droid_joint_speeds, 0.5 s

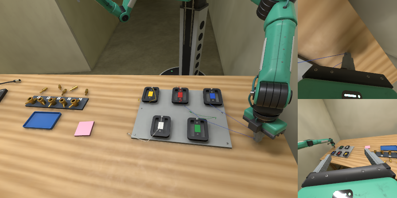R joints 25 29 8 114 -85 77 -26, 574 -232 405, 40 90 -15, 90 -42 -15, 110. L joints 57 60 -74 41 -102 64 -37, 579 769 25, 2 20 -98, 35 92 19, 0. Torso joints 716. Camera 1005 724 586, -40 -55 -74, -71 70 -13

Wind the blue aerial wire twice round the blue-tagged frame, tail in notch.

[0.00, 0.00, 0.00, 0.00, 0.00, 0.00, 0.00, 0.00, -0.29, 0.50, -0.02, 0.78, 0.10, 0.10, 1.10, 1.00, 0.000]
